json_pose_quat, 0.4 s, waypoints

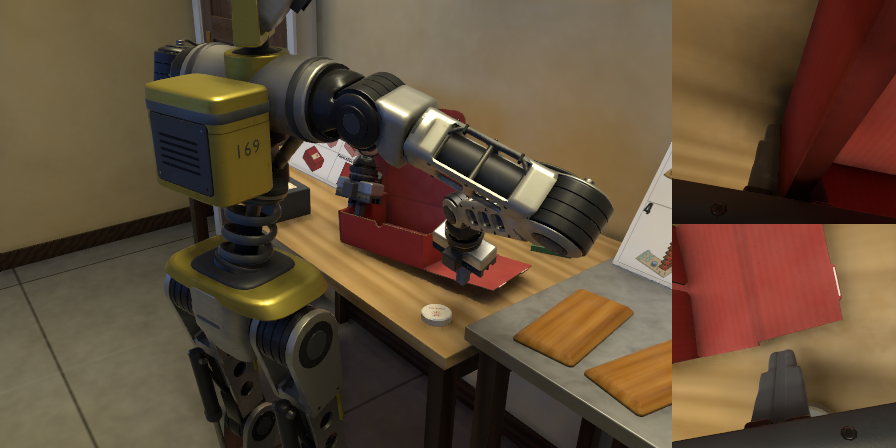R 315 -247 859, 40 18 -90, -8 -97 -23, 0. L 408 105 823, -35 -5 -93, -9 -99 8, 9. Base. Camera -639 -742 1461, 69 59 -42, 65 -76 -1
{"right": {"position": [0.315, -0.247, 0.859], "rotation": [0.103, -0.972, 0.063, -0.199], "gripper": 0.000}, "left": {"position": [0.408, 0.105, 0.823], "rotation": [0.033, 0.982, -0.051, -0.178], "gripper": 0.009}, "base": [0.000, 0.000, 0.000]}

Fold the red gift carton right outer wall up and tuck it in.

{"right": {"position": [0.309, -0.252, 0.827], "rotation": [0.143, -0.914, 0.093, -0.370]}, "left": {"position": [0.405, 0.110, 0.818], "rotation": [0.078, 0.975, -0.048, -0.201], "gripper": 0.000}}
